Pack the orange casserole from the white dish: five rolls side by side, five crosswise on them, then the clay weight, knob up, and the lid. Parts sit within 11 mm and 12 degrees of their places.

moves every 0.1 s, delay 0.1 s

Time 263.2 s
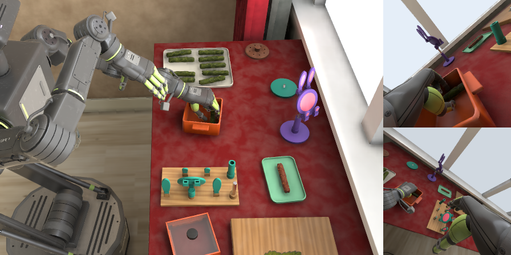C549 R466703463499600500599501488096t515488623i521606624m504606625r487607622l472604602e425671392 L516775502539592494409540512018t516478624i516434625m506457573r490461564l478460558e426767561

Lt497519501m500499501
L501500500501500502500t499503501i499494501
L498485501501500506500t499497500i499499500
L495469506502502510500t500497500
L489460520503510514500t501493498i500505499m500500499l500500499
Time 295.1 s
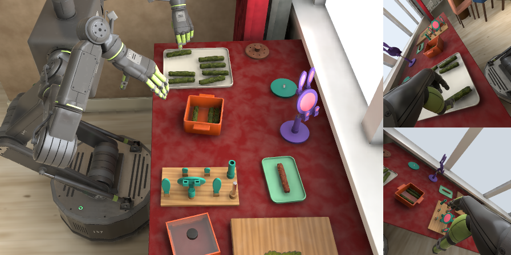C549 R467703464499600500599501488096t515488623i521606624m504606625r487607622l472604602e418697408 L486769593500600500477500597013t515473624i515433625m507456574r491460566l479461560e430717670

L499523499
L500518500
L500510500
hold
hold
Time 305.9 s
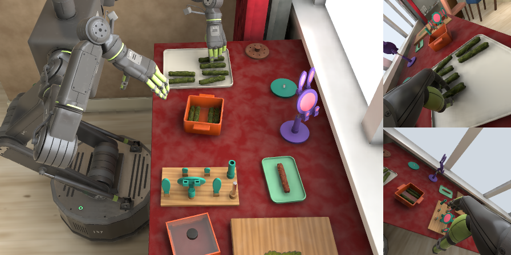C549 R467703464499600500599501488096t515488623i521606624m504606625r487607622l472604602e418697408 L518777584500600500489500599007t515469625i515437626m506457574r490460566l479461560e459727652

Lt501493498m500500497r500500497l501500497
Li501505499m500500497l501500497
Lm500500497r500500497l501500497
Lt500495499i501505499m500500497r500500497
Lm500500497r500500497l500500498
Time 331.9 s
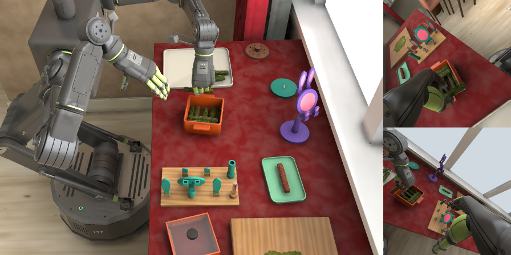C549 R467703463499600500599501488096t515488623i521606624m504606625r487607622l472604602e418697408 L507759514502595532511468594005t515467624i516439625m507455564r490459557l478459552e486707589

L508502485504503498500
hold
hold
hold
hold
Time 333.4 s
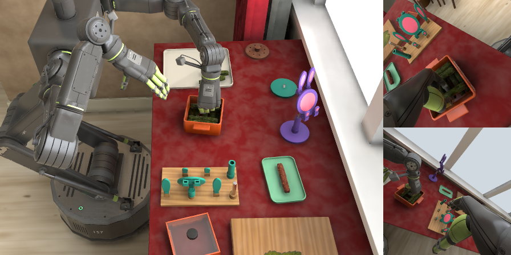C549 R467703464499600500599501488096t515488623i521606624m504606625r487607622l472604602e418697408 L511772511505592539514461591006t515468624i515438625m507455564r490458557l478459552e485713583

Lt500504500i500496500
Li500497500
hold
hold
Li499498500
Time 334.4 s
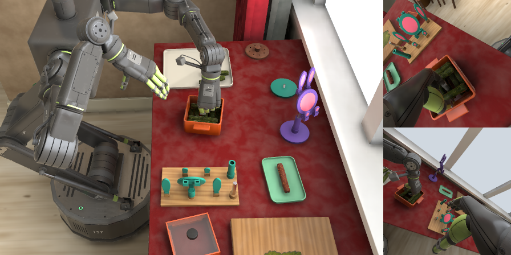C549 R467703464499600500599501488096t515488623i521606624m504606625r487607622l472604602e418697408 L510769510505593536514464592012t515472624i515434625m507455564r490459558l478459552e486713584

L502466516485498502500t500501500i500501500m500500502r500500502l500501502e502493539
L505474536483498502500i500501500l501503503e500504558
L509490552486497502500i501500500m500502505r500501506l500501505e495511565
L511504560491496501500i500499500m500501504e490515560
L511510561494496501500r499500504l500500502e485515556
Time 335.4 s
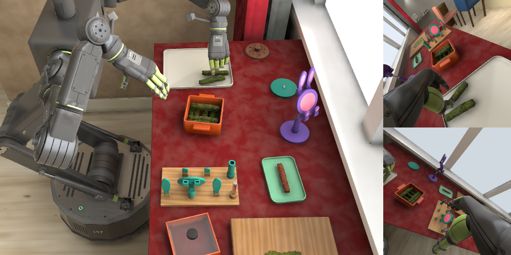C549 R467703464499600500599501488096t515488623i521606624m504606625r487607622l472604602e418697408 L520766559501600501502499600013t515473624i515433625m507457571r490460566l479461559e473722638

L503503517m500500502
L501501506m500500502
Li500501500m500499502
hold
hold
hold
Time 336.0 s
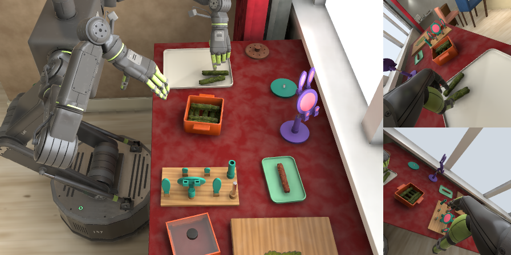C549 R467703464499600500599501488096t515488623i521606624m504606625r487607622l472604602e418697408 L521767564500600500501500600013t515473624i515433625m506456574r490460566l479461559e471722640

L500510501500501500500
L502521501
L502523501
L500518501
L499510501
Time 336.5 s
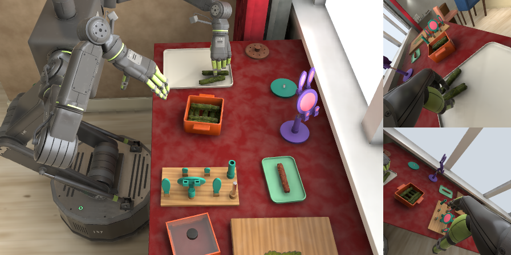C549 R467703464499600500599501488096t515488623i521606624m504606625r487607622l472604602e418697408 L522777564500600501502499600013t515473624i515433625m506456574r490460566l479461559e471727639

hold
hold
Lt500495500i500505500
hold
Lt500495500i500505500
Lt500498499i500502499
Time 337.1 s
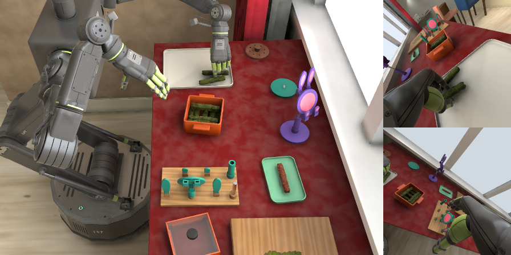C549 R467703464499600500599501488096t515488623i521606624m504606625r487607622l472604602e418697408 L522778564500600500502500600008t515469625i515436626m506456574r490460566l479461559e471727639

Lt501494498i501506498m500500498r500500498l500500499
Lt501493498i501507498m500500497r500500497l500500497
Lm500500497
Lm500500497r500500497l501500497
Lm500500497r500500497
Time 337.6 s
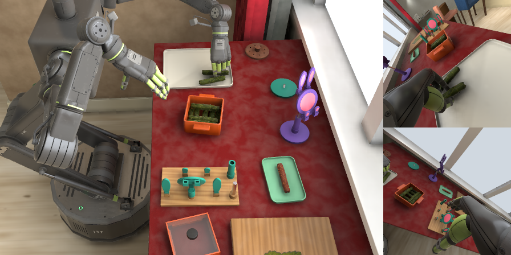C549 R467703464499600500599501488096t515488623i521606624m504606625r487607622l472604602e418697408 L522778564500600500502500600005t515468624i515439625m506456571r490460562l479461556e471727639

Lm500500497l500499498
Lt500493499m500500497r500500497l500499498
L499497500
L498486497t500494498m500500497r499499498l500499498
L497474491500501500500
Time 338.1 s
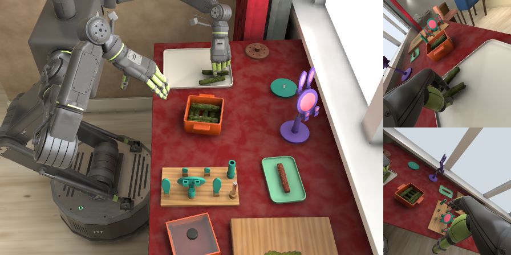C549 R467703464499600500599501488096t515488623i521606624m504606625r487607622l472604602e418697408 L522775563500600500502500600004t515467624i515439625m506456567r490460559l479460553e471726639

L494472474501502500500e512484486
L490476456502503500500i501506499m500500498r500498499e519484473
L488479446503503500500e520487466
L488482444503503500500e519487462
L488485444503503500500e518489457
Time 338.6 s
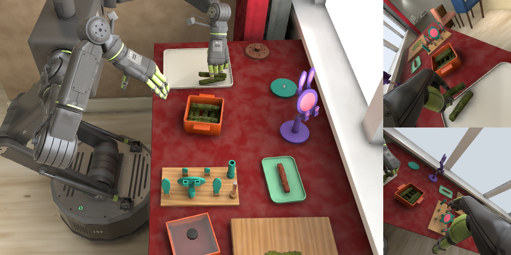C549 R467703464499600500599501488096t515488623i521606624m504606625r487607622l472604602e418697408 L517763540500600505507495600004t515467624i516439625m507456564r490458557l479459552e480718624

L487487444502503499500e516489454
L487491444502503499500e513489451
L488494446502503499500
L489498454502503500500
L491500465502502500500
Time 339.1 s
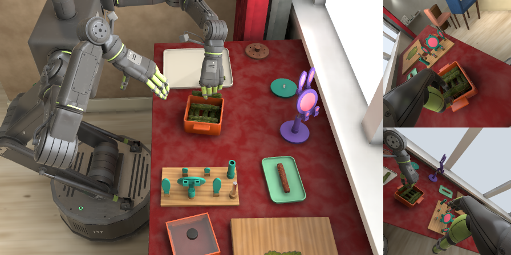C549 R467703464499600500599501488096t515488623i521606624m504606625r487607622l472604602e418697408 L510759510501600510513490599004t515467624i516439626m507456564r490457557l479459552e486714598

L495500482
L498499495
hold
hold
hold
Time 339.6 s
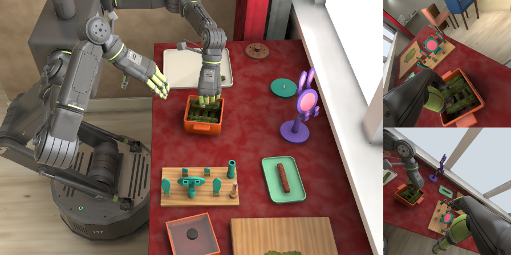C549 R467703464499600500599501488096t515488623i521606624m504606625r487607622l472604602e418697409 L509760505501599511514489598004t515467624i516439626m507456564r490457557l479459552e486714593

hold
L499509501500501499500
L499519501501501499500
L499523502503500500500t502495499i501506498
L500520503504500500500
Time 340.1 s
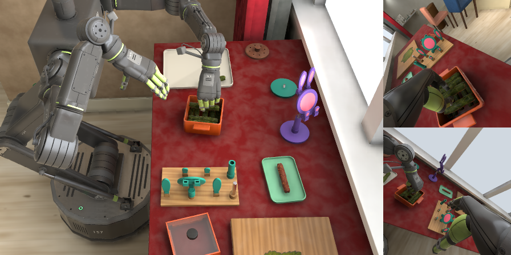C549 R467703464499600500599501488096t515488623i521606624m504606625r487607622l472604602e418697409 L509767506502599513514487598004t515467624i516439625m507456564r490457557l479459552e486717592

L500512505509500499500e499495490
L500504506513500498500e500485482
L500502506514500497500e499487482
L499500506512500498500t500496499i500504499
L500499504507500499500t500499500i500501500
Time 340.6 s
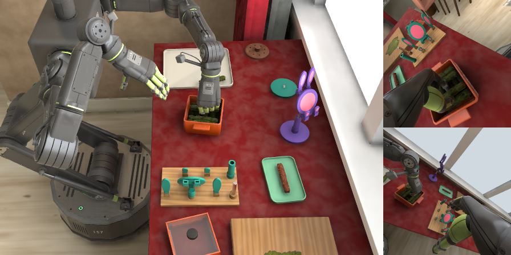C549 R467703464499600500599501488096t515488623i521606624m504606625r487607622l472604602e418697409 L510770509505594533514466593005t516467624i516439625m507456564r490457557l479459552e486713584

Lt500501500i500499500
Lt500503500i500497500
L499498501t500504500i500496500
hold
Lm500500501r500500501l500500501
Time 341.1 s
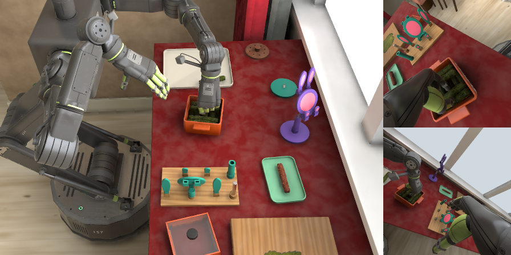C549 R467703464499600500599501488096t515488623i521606624m504606625r487607622l472604602e418697409 L510770509505593535514464592011t516472624i516435626m506456564r490457557l479459552e485712584

Lm500499504r500502503l500501504
Lt499501500i499499500m500501507r500502504l500501503
Lm500502505r500501502
Lm500501504r500500502l500500502
Lt500501500r500500502
Lm500500502
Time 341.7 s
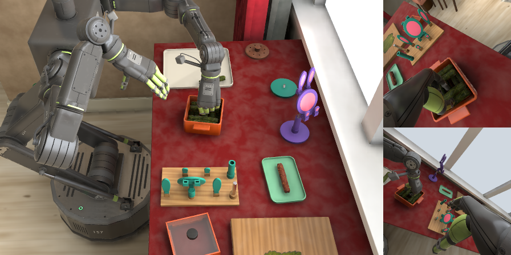C549 R467703464499600500599501488096t515488623i521606624m504606625r487607622l472604602e418697409 L510770509505593535514464592012t515472624i515433626m507457571r490459562l478460556e485712584

L499497501m500500502r500500502l501500502
L498486499496500500500m500500502r500500502
L499474500492500501500r500500502
L501471512487497501500r500500502l500501501
L504475527484493502500
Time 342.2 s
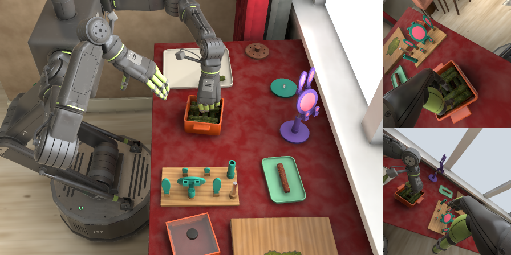C549 R467703464499600500599501488096t515488623i521606624m504606625r487607622l472604602e418697409 L510763509504596528513472595013t515473624i515433626m507457573r490459565l479460559e486711591

L507489542487490501500e497505558
L508504551491488501500e492507560
L508511554494487500500
L508512553495487500500m499499501
L508512551494488500500
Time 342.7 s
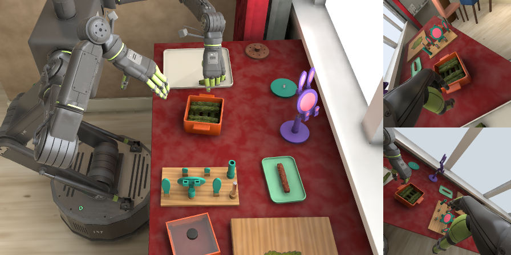C549 R467703464499600500599501488096t515488623i521606624m504606625r487607622l472604602e418697408 L514762533500600508493492599013t515473624i515433626m507457573r490459566l478461559e481715623

L507512549495489500500
L505509540496491499500e481506533
L504506528497493499500e486502522
L502503515
L500500505500499500500
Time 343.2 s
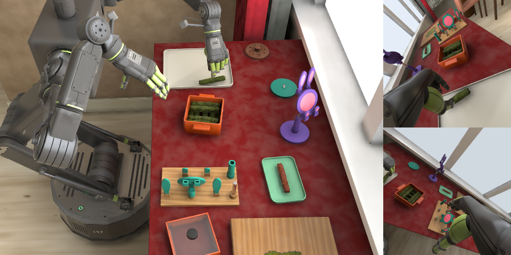C549 R467703464499600500599501488096t515488623i521606624m504606625r487607622l472604602e418697408 L518767553500600500475500597013t515473624i515433626m506456574r490459566l478461559e472719640

hold
hold
L499499501
hold
L499501501
L500510500
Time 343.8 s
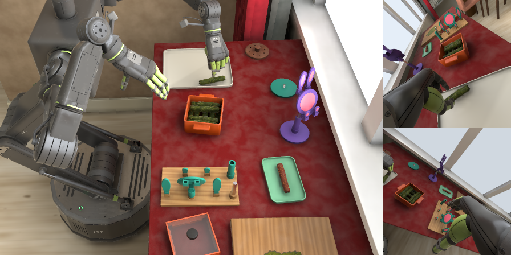C549 R467703464499600500599501488096t515488623i521606624m504606625r487607622l472604602e418697408 L518767554500600500475500597013t515473624i515433626m506456574r490459566l478461559e472719640

L500520500500499500500
L499523500
L499518500
L499510501
hold
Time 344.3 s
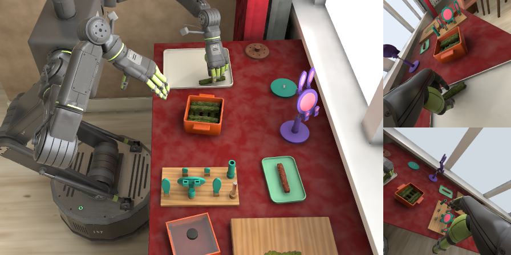C549 R467703464499600500599501488096t515488623i521606624m504606625r487607622l472604602e418697408 L518777554500600500474500597013t515473624i515433626m506456574r490459566l478461559e471724639

hold
Lt500496500i501506500
hold
Lt500496500i501506500
Lt500499500i500502499
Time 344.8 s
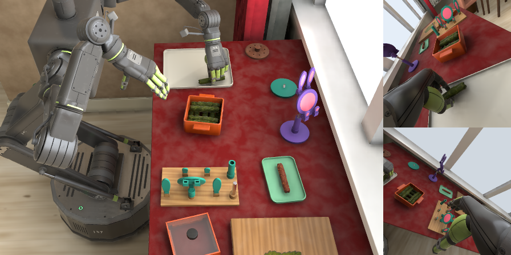C549 R467703464499600500599501488096t515488623i521606624m504606625r487607622l472604602e418697408 L518777554500600500474500597008t515470624i516438626m506456574r490459566l478461559e471724639

Lt500497499i500505498m500500499
Lt500493498i500508497m501500497r500500497l501499498
Li501507498
Lm500500497r500500497l501499497
Lm500500497r500500497
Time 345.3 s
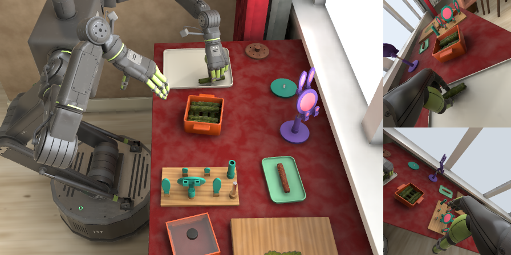C549 R467703464499600500599501488096t515488623i521606624m504606625r487607622l472604602e418697408 L518777554500600500474500597006t515469624i516440625m507456571r490459563l479460557e471724639

Lm500500497l500500498
Lt501494499m500500497r500500497l500500498
L499497500
L498484496m500500497r500499497l500499498
L497471488500503500500
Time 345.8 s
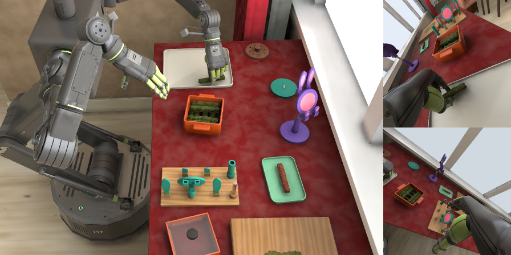C549 R467703464499600500599501488096t515488623i521606624m504606625r487607622l472604602e418697408 L518775553500600500474500597005t515469624i516440625m507456567r490459559l479460554e472723639

L494468469500508500500e516484478
L491471451500511500500m500500498r499499499l500500499
L489475441500513500500
L488479439500514500500
L488486439500514499500e518494444
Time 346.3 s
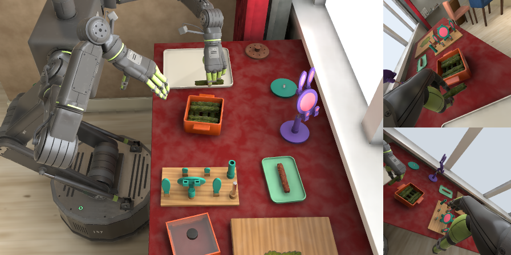C549 R467703464499600500599501488096t515488623i521606624m504606625r487607622l472604602e418697408 L514761527500600501495499600005t515469624i516440625m507456564r490458557l478459552e482717619

L489492441499514499500e513494445
L490497450499512500500
L492501464500509500500
L496500481
L498499495499501500500
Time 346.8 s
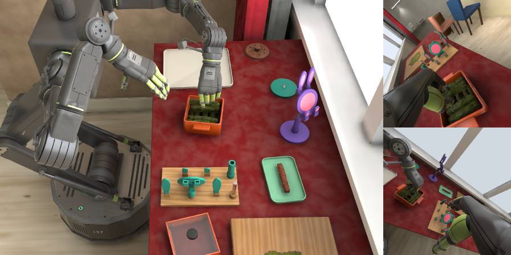C549 R467703463499600500599501488096t515488623i521606624m504606625r487607622l472604602e418697409 L509760503500600501514499599005t515468624i516440625m507456564r490458557l478459552e486716595

L499499501
hold
hold
hold
L499509501
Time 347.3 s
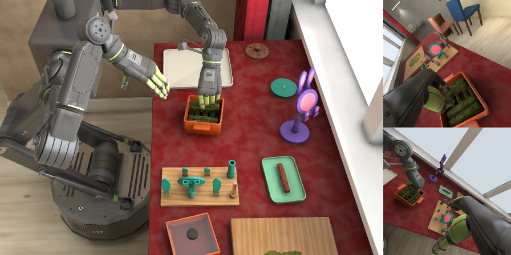C549 R467703464499600500599501488096t515488623i521606624m504606625r487607622l472604602e418697409 L509760503500600500514500599005t515468624i516440625m507456564r490458557l478459552e486717595

L499519502
L499520502
L499514501t501495499i500504500
L499508501t500498500i500501500
Lt500501500i500499500
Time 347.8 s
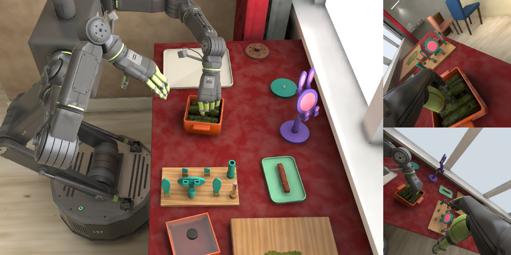C549 R467703464499600500599501488096t515488623i521606624m504606625r487607622l472604602e418697409 L509768503500600500514500599005t515468624i516440626m507456564r490458557l478459552e486722596

Lt500504500i500497499
Lt500505500i500496500
Li500497500
hold
Li500498500
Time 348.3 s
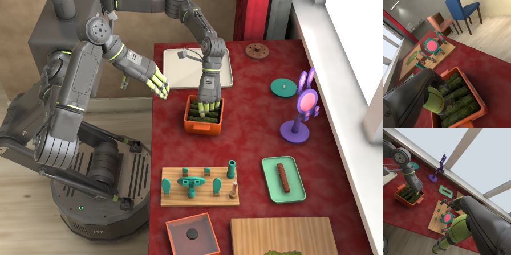C549 R467703464499600500599501488096t515488623i521606624m504606625r487607622l472604602e418697409 L509768503500600500514500599012t515473624i516436625m507456564r490458557l478459552e486722596

Lt500501500i500499500
hold
hold
Lt500501500
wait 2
L499482502t500501500
L501466505500498500500t500507500i500493500m500500502r500501502l500500501e501479504
L510464520500491499500t500506500i499493500m500501506r500502503l501502503
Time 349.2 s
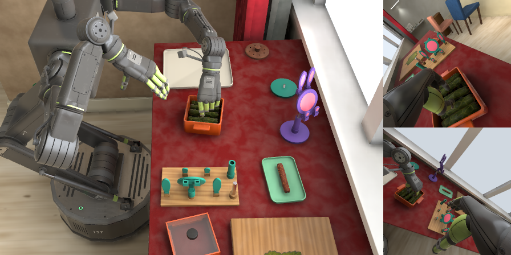C549 R467703464499600500599501488096t515488623i521606624m504606625r487607622l472604602e418697409 L509763504500600500514500599013t515474624i516435625m507456564r490458557l478459552e486717597

L520472538500483500500i499494500m500501507r501503504l501503503
L528485551500477500500i499497500m500500506r501502503l501502503
L531497556500475500500m500500504r500500502
L532504556500474500500r500500502l501500502e489497541
L531505555500474500500r500500502e487495538
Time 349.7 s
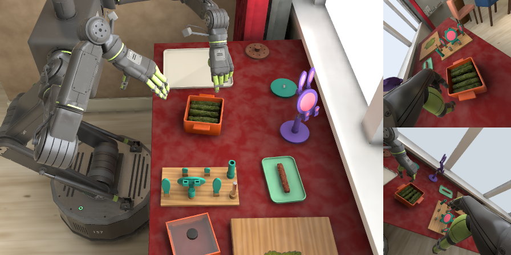C549 R467703464499600500599501488096t515488623i521606624m504606625r487607622l472604602e418697408 L523755527500600500476500597022t515480624i515427625m507457573r490461562l479462556e482712619

L531505554500474500500m500500501r500500502l500500502e487497533
L531506554500475500500r500500502e488497527
L530507553500475500500
L530506554500475500500r500499501l500499501
L530506554500475500500r500499501
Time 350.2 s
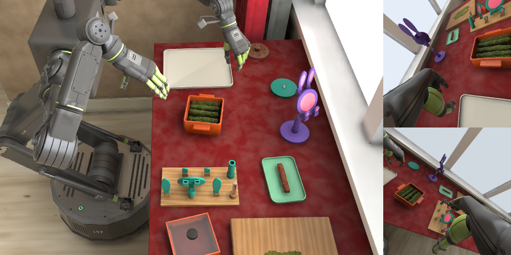C549 R467703464499600500599501488096t515488623i521606624m504606625r487607622l472604602e418697408 L541759556500600500433500574023t515480624i515427625m507457574r490461565l479462559e476711634

L530507554500475500500
L530506553501475499500
L530506553501475499500e498498504
L529507552500475500500e500499501
L527505548500477500500e501500498
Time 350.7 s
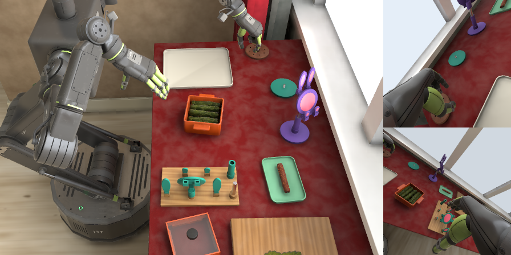C549 R467703464499600500599501488096t515488623i521606624m504606625r487607622l472604602e418697408 L558763586500600500406500535023t515480624i515427625m507457574r490460566l479461559e473712638

L520504536501483500500
L513502523501489499500
L505501511
L501499503
L500498501500500500500
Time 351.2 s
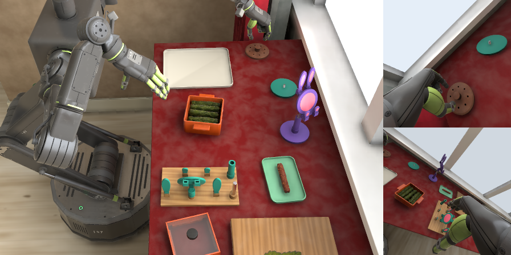C549 R467703464499600500599501488096t515488623i521606624m504606625r487607622l472604602e418697408 L566765600500600500401500512023t515480624i515427625m507457574r490460566l479461559e474712637

L499499500
hold
hold
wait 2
L500508499
L500517497
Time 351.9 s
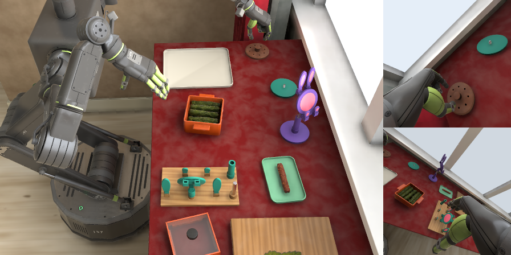C549 R467703464499600500599501488096t515488623i521606624m504606625r487607622l472604602e418697408 L567766600500600500401500512023t515480624i515427625m507457574r490460566l479461559e474713637

L500520497
L500517498
L499516500
L499513501
L499507501
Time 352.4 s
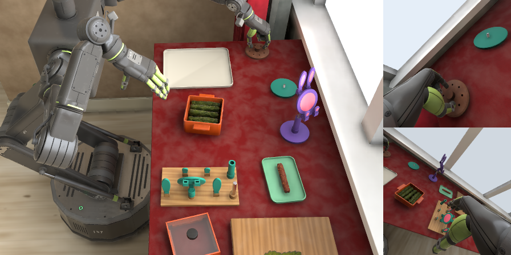C549 R467703464499600500599501488096t515488623i521606624m504606625r487607622l472604602e418697408 L567776599500600500401500512023t515480624i515427625m507457574r490460566l479461559e474718635

hold
L499499500
Lt500489500i500511500
hold
Lt500489500i501511500
Lt500496499i501505499
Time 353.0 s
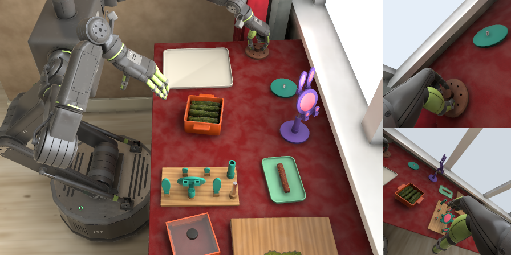C549 R467703464499600500599501488096t515488623i521606624m504606625r487607622l472604602e418697408 L567777599500600500401500512010t515471624i515435625m507457574r490460566l479461559e474718635

Lt501489496i502511496m500500498r500500498l500499498
Lt502481493i503519492m500500497r500500497l501500497
Lt502480493i503520492m500500497l501499497
Lt502479493m500500497r500500497l501499498
Lm500500497r500500497l500500498
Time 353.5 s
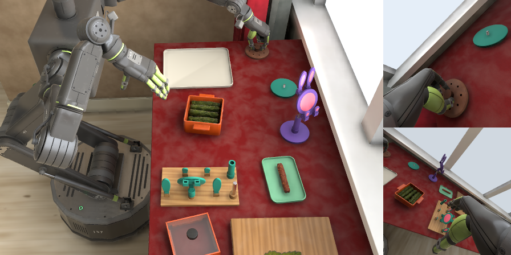C549 R467703464499600500599501488096t515488623i521606624m504606625r487607622l472604602e418697408 L567777599500600500401500512008t515470624i515438624m507457571r491460563l479460556e474718635

Lm500500497l500500498
Lm500500497r500500497l500500498
L499491500
L498476499m500500497r499499497l500499498
L491468487500501499500e499483504
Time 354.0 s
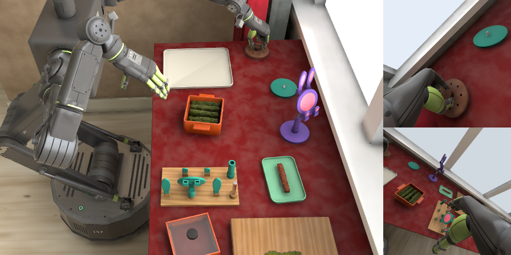C549 R467703464499600500599501488096t515488623i521606624m504606625r487607622l472604602e418697408 L567773599500600500401500512008t515470624i515438624m507457566r490460559l479460553e474717636

L479472466500503500500m500500497l500499498e499482502
L469479450500505500500m500499498r500499499e500486500
L466483444500506500500e503489495
L465486443500506500500e506491490
L465487443500506501500i503519493m499499499r500499499e507492487
